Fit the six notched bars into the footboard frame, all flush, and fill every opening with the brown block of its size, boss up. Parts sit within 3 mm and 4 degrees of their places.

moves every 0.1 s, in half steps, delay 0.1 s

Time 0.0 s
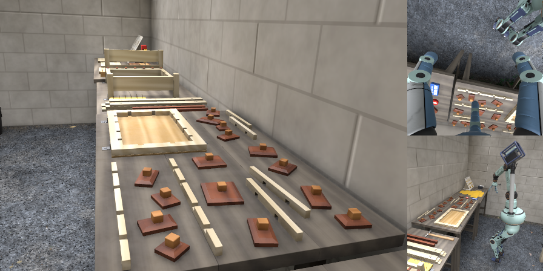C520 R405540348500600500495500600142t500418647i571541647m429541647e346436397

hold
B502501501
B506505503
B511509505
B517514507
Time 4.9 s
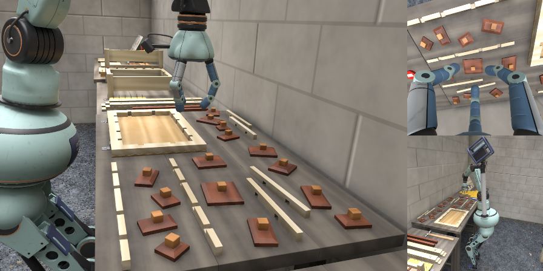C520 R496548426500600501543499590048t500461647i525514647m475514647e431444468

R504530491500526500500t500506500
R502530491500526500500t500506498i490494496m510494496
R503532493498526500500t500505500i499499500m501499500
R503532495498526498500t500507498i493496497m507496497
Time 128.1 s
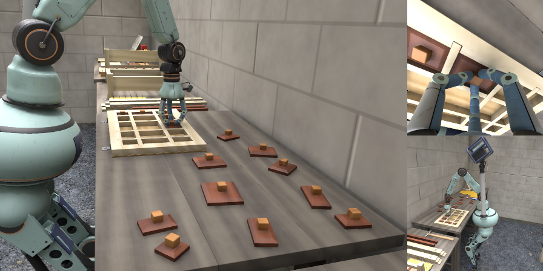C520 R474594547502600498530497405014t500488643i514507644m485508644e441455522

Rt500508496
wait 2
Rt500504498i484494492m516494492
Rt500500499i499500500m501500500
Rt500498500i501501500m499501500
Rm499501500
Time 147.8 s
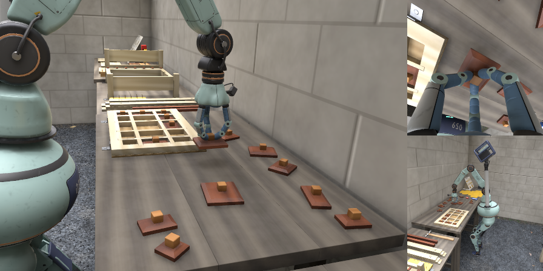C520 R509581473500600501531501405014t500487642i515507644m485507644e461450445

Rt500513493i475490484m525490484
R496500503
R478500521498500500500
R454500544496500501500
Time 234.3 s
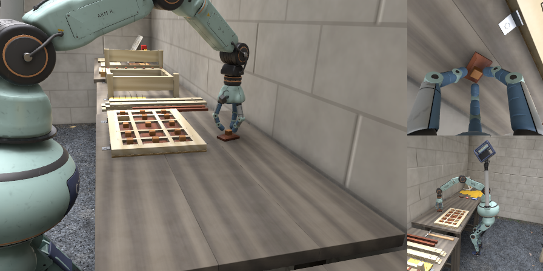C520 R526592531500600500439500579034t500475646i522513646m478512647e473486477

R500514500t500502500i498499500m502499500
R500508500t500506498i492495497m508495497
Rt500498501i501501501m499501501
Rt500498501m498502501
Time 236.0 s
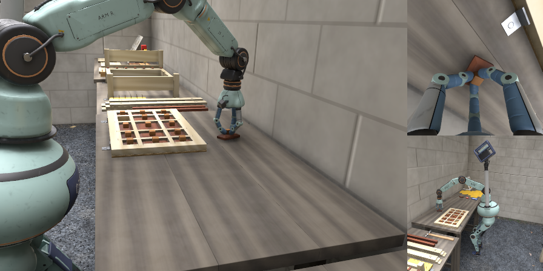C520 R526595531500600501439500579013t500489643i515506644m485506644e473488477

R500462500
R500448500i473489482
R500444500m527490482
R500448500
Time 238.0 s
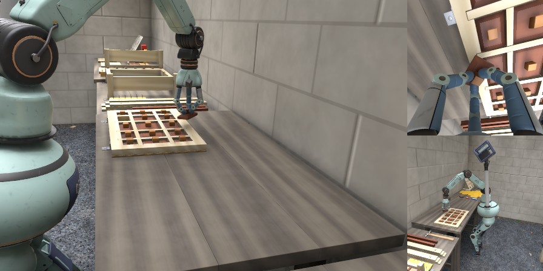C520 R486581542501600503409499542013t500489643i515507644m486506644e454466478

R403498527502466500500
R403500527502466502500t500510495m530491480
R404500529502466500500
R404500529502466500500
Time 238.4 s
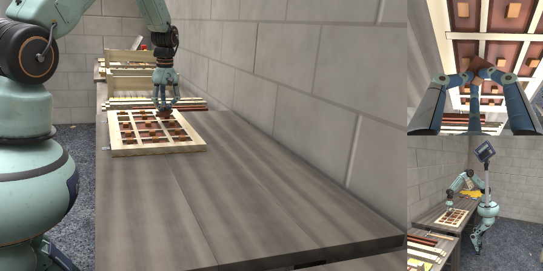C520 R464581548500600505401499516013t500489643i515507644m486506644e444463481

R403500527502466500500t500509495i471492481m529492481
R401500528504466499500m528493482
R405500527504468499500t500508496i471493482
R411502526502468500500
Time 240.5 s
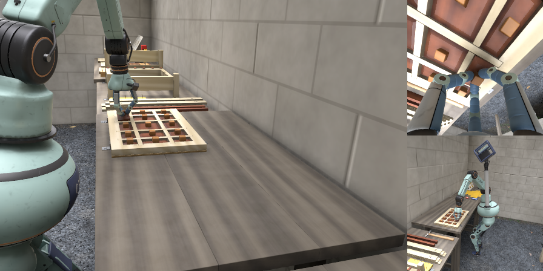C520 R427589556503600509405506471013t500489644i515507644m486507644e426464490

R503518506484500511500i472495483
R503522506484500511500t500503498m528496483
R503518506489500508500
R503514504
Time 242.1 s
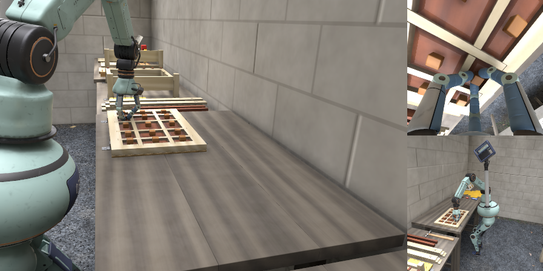C520 R428594557495600497405494471016t500488644i517507645m484507645e428472496

R500502500
hold
R500494500t500489502i505504501m494504501
R500480500t500485503i505504501m492506502
R500462500t500485504i502503501m496504502
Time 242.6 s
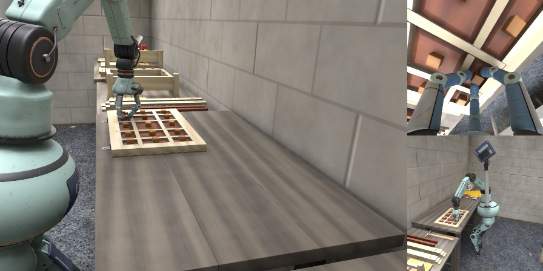C520 R428593557495600497405495470026t500483644i520510645m480510645e428472496

R500444500i500501501
R493426497t500487501i511507501m490506501
R478414494t500486500i515509501m486508500
R467406490
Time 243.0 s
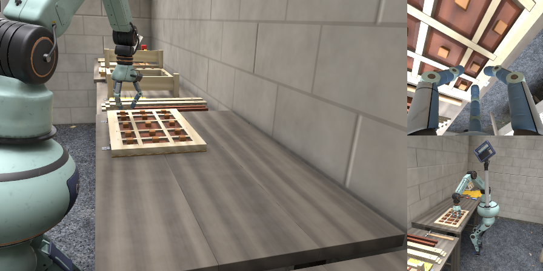C520 R426580557495600497405495470049t500465647i527515647m473515647e427465491

R465404489
R469416490m497502500
R476436494
R485460497
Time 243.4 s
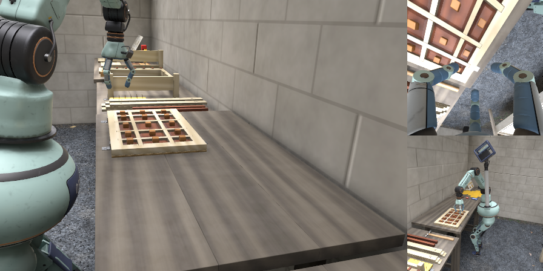C520 R419561555495600497405495470068t500457647i536521647m464521647e423455482

R494482499
hold
hold
hold
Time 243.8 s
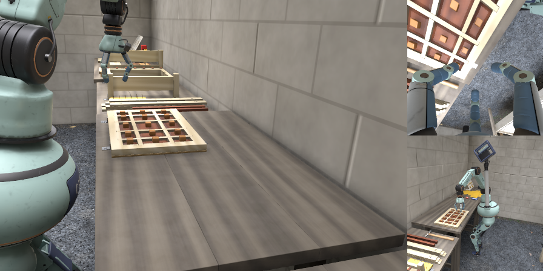C520 R418557554495600497405495470069t500457647i536521647m463521647e422453480

hold
hold
hold
hold
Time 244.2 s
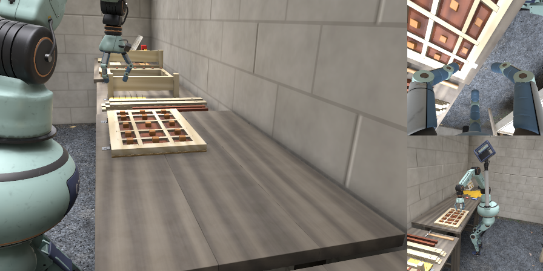C520 R418557554495600497405494470069t500457647i536521647m463521647e422453480

hold
hold
hold
hold
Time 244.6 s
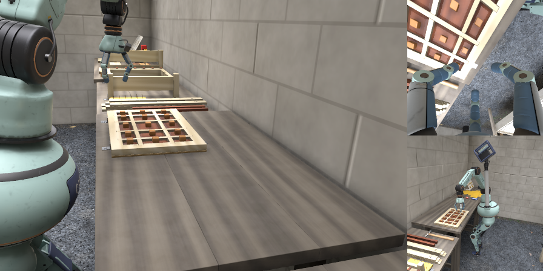C520 R418557554495600497405494470069t500457647i536521647m463521647e422453480

done
